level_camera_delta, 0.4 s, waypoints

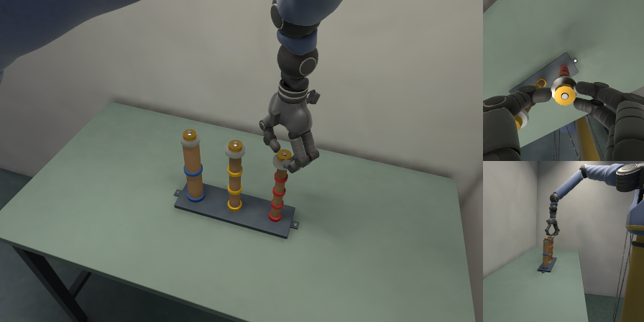R 114 602 615, 0 100 0, 58 0 -81, 36, tips 0 -30 159, 15 28 160, -15 28 160. Base. Camera 859, 2 71 71, 100 -2 0

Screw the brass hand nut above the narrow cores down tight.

R501501499500476500499t500500499i500500500m500500500 B500500500
